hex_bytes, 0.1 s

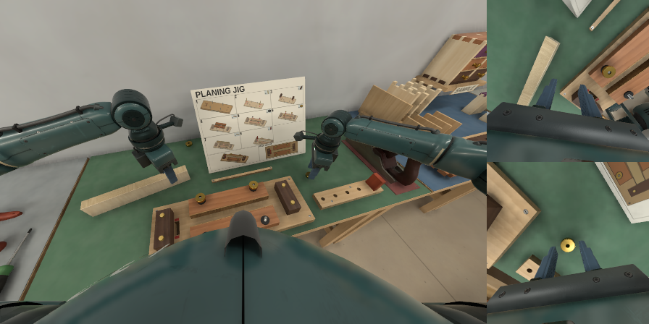R 253 474 372, -1 100 0, 25 0 97, 42. L -219 378 286, -2 100 1, 71 2 -70, 42. Base. Head 0 49. Camera 510, 0 75 66, 100 0 0

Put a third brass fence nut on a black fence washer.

80180384E8008008009E98008008008008008009E9800800800800800
